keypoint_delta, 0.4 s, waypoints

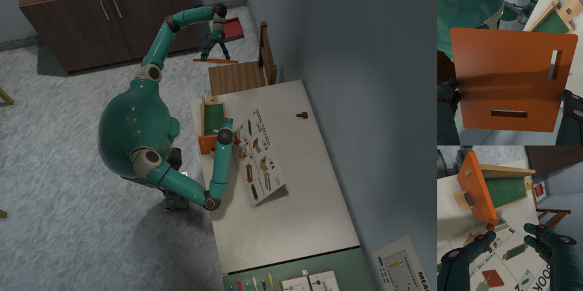R -44 1584 833, 3 82 57, 15 -57 81, 46, tips 0 -33 145, 12 31 146, -12 31 147. L -94 1449 1147, -10 59 -80, 66 64 38, 126, tips 0 88 137, 12 -85 140, -12 -86 139. Base. Camera 1827, -5 90 43, 100 6 0

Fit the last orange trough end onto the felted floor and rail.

R486504540509501496473509491t500500500i500500500m500500500 L490526556444505492549446477t500475510i500521508m500520508 B500500500
